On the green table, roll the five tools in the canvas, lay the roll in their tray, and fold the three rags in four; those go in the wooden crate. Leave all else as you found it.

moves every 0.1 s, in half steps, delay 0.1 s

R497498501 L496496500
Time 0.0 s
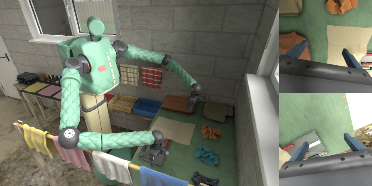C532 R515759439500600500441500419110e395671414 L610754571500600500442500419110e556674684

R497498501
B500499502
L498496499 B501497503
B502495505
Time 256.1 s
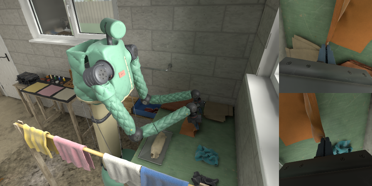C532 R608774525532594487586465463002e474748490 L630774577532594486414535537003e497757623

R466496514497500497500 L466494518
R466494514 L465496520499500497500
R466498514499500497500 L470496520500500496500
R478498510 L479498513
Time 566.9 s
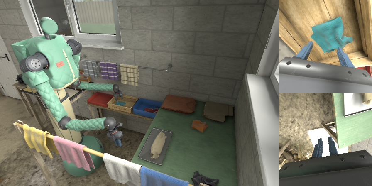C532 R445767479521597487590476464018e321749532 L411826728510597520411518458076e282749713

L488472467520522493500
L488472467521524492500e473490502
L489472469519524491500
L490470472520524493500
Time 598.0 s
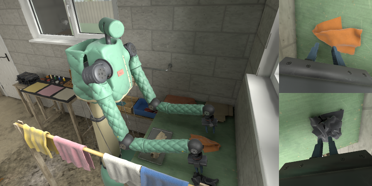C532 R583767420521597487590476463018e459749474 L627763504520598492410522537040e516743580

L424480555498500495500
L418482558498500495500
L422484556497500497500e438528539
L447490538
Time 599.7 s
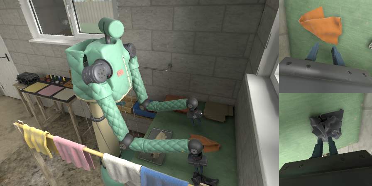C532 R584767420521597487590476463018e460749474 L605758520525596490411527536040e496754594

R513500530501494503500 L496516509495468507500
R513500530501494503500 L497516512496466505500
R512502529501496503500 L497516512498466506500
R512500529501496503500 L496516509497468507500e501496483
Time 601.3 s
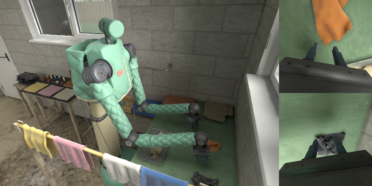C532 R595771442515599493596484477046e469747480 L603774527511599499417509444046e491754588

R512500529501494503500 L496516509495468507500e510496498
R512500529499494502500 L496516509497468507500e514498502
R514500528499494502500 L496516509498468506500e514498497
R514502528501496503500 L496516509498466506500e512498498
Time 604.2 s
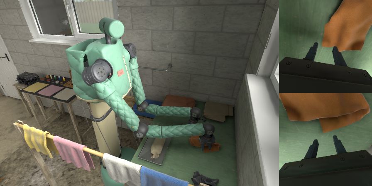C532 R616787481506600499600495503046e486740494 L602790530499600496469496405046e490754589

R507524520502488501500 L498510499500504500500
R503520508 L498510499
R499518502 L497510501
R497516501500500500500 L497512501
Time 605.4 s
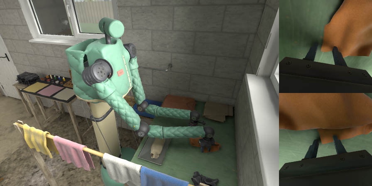C532 R618798485504600500599496510046e488739495 L602798530499600496467496406046e490755590

hold
R498500499500500500497 L498500499500500500497
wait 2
R497500501500500500497 L498500499498500499497
hold
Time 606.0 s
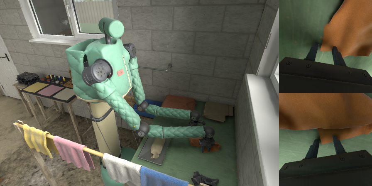C532 R618798485504600500599496510040e489739495 L602798530499600496467496406040e490755590

R497500501501500498497 L498500499500500500497
hold
R498500499500500500497 L498498499499500502497
hold
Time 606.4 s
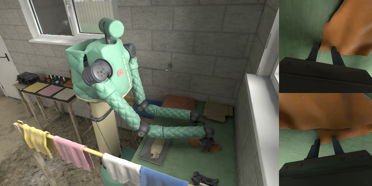C532 R617798485504600500599496510035e489739495 L602798530499600496467496406035e490755590

R498500499500500500497 L498498499498500499497
hold
R496500500501500498497 L497500501500500500497
hold
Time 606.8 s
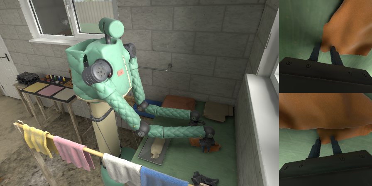C532 R618798485504600500599496510029e489739495 L602798530499600496467495406029e490755590

R496500500500500500497 L497498501500500500497
hold
R497500501500500500497 L498498499500500500497
hold
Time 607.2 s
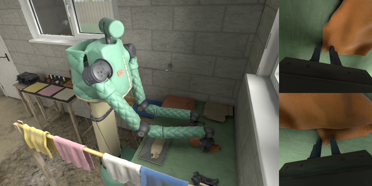C532 R618798485505600501599495510023e488739495 L602798530498600496467495406023e490755590

R496500498500500500497 L497498501500500500497
hold
R496500500499500502497 L497500501500500500497
hold
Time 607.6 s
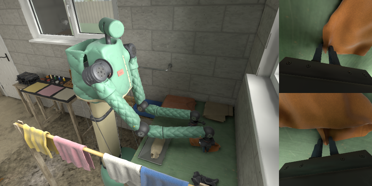C532 R618798485505600501599495510017e488739495 L602798530498600495467495406017e490755590

R497500501500500500497 L498498499501500498497
hold
R496500498500500500497 L499500502500500500497
hold
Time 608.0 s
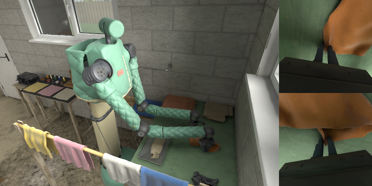C532 R618798485505600500599495510014e488739495 L602798530499600496467496406014e490755590

R498500499500500500497 L499500502500500500497
R497500501 L498500499
R497500501500500500497 L498500499500500500497
hold
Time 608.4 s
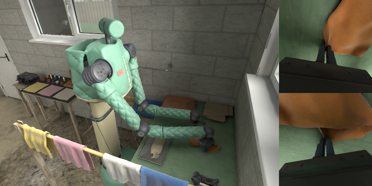C532 R618798485505600500599495510007e488739495 L602798530498600495467495406007e490755590

hold
hold
hold
R496488500500502500500 L500488500501510498500
R494478499498506499500 L500478500502522496500
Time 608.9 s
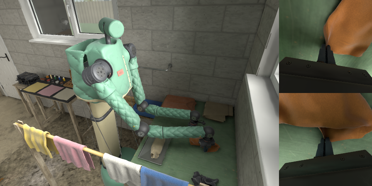C532 R617798485505600500599495510003e488739495 L602798530498600496465495407003e490755591

R494468499498508499500 L502468501502528494500
R494466499498508499500 L501466503502528494500
R492466499498508499500 L499464502502528496500
R490466498499506497500 L499464502502528496500
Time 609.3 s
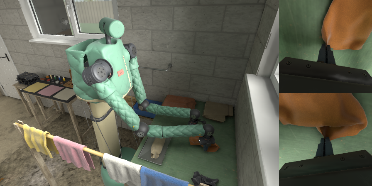C532 R617792485506600499600495504003e487740495 L602792531501600497447498415003e493755596

R489464500499506497500 L499464502503528497500
R487464499498508499500e503498508 L501466503503528497500
R487464499497508497500e500500511 L501464503501530494500
R486464498498510495500 L500464504501530492500
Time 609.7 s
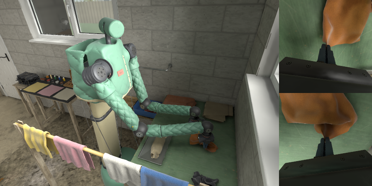C532 R615786485507600497600493500003e485741496 L603786531503600499433501426003e497755600

R481460498499510493500 L499462506501532492500
R477460499499510493500 L500458504501532492500
R472460499499510493500 L499460506499532491500
R472460499499510493500 L499460506499532491500
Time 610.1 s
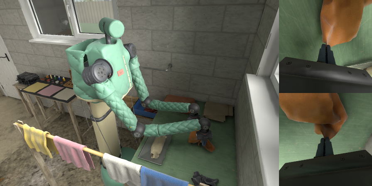C532 R611778485511599496599488493003e481744498 L603778532509600498418506443003e500755607

R470460498499508493500 L499458508501532492500
R468458497499508493500 L499456508501532492500
R468456499499510493500 L497456507499532491500
R465456500499510493500 L499456508499532491500
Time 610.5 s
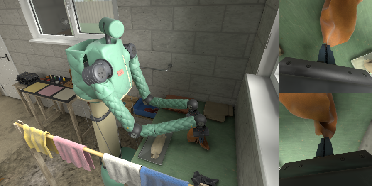C532 R604769484517598493597482485003e473748500 L603768534515599495406513467003e505753618

R467454501499510493500e486508513 L498454506501530492500
R465454500499510493500e485506515 L498452506501530492500
R467452501499508491500e484506513 L497450507501528487500
R467452501498508488500 L494452508502524486500
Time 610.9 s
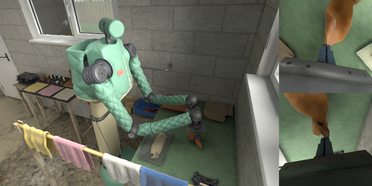C532 R599760485521597491595477480003e469750503 L603760536519598492403518485003e509752623

R466450503498508488500 L492450508504524486500
R464446502498508488500 L492446508504524486500
R462446503498508488500 L492446509504522486500e523490527
R463446504498508488500 L490446509502522486500e519490526
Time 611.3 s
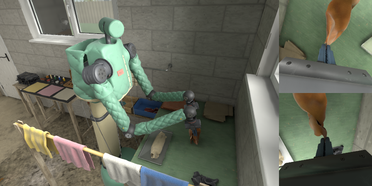C532 R591749486530595489591468474003e462752505 L602749538529595490405529504003e514749632

R461444505497508488500 L489442510503524484500e522488529
R461444505497508488500 L487442510503522484500e523484532
R460442507498508488500 L485442509504522486500e526482531
R457440508499506487500 L485440509504524486500e526482531
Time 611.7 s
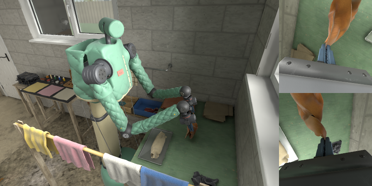C532 R583738487537592485587460470003e456754508 L600738540537592486410539520003e518747640

R457440508499506487500 L485438509502524486500
R458442506498508488500 L485440509502522486500
R472462503e500500511 L489460506502514490500
R489484500499502497500
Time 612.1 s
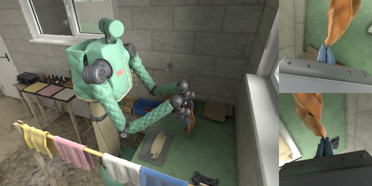C532 R576727489543588482582453467003e453755510 L598727542543588482418547533003e522743646

hold
hold
hold
hold
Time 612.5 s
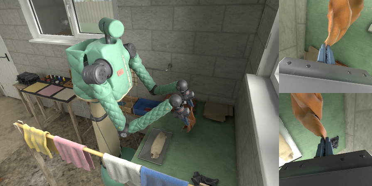C532 R576727489543588482582453467003e453755510 L598727542543588482418547534003e522743646

R494498499 L494496498
L494496498
R494498498 L494496498
hold
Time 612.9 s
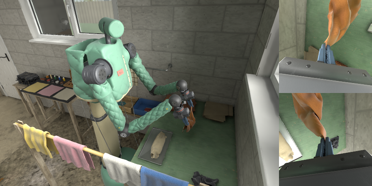C532 R576727489544588482582453467003e452755510 L597727542543588482418547533003e522744646

hold
hold
R498496499
hold
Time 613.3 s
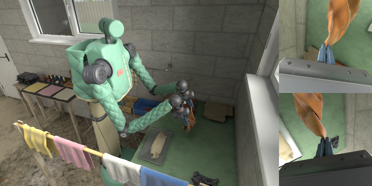C532 R576727488543588482582453467003e452755510 L597727542543588482418547533003e522744646

hold
hold
hold
hold
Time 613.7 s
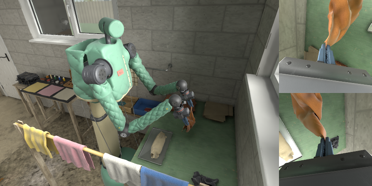C532 R576727489544588482582453467003e452755510 L597727542543588482418547533003e522744646

hold
hold
hold
hold
